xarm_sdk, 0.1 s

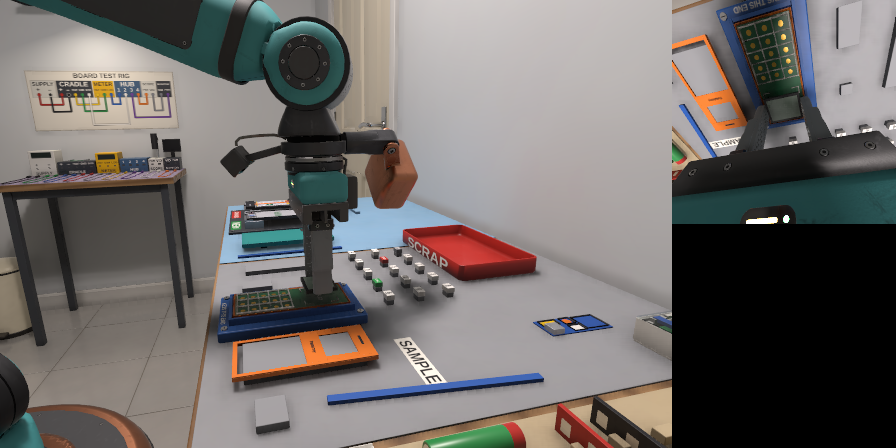R 577 -110 47, 0 0 -100, -11 99 0, 43. Camera 547 -539 211, 12 96 -24, 99 -13 -2
arm.set_servo_cartesian([577.0, -110.0, 46.5, -179.9, -0.1, -173.8])
arm.set_gripper_position(333)

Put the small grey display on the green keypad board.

arm.set_servo_cartesian([576.4, -110.4, 39.4, -180.0, -0.1, -173.8])
arm.set_gripper_position(311)
